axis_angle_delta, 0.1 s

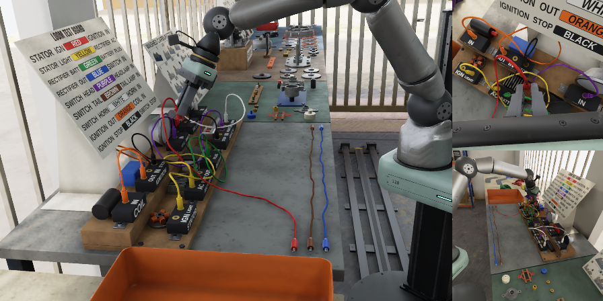R 641 -326 197, 49 -15 -86, -30 -95 0, 10. Base. Camera 1241 560 527, -59 -71 -39, -75 65 -5

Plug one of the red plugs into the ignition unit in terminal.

position: 5.1 0.4 -1.7; rotation: -0.25 -0.59 -0.77 7.2; gripper: 0.0
base: 0.0 0.0 0.0
